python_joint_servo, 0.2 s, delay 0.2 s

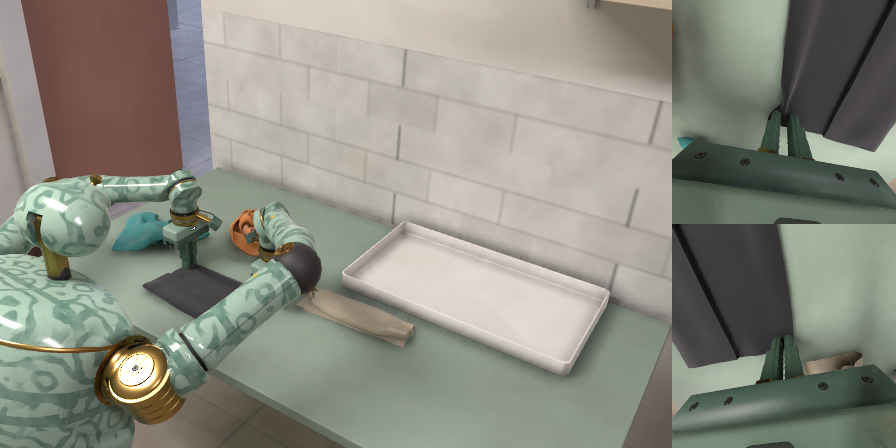R joints 135 20 -119 82 -91 89 116, 626 -117 16, 0 0 -100, 100 0 0, 5. L joints 117 30 -91 85 -123 113 -72, 624 156 16, 0 1 -100, -100 0 0, 11. Torso joints 110. Base. Camera -374 -944 972, 72 48 -50, 56 -83 2
right.servo_j([2.351, 0.349, -2.069, 1.425, -1.586, 1.553, 2.029])
right.gripper.move(0.005)
left.servo_j([2.042, 0.528, -1.581, 1.489, -2.152, 1.980, -1.259])
left.gripper.move(0.011)
torso.move(0.110)
base.move(0.000, 0.000, 0.000)

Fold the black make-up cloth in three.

right.servo_j([2.352, 0.357, -2.068, 1.448, -1.590, 1.545, 2.047])
right.gripper.move(0.002)
left.servo_j([2.038, 0.539, -1.580, 1.513, -2.153, 1.979, -1.245])
left.gripper.move(0.007)
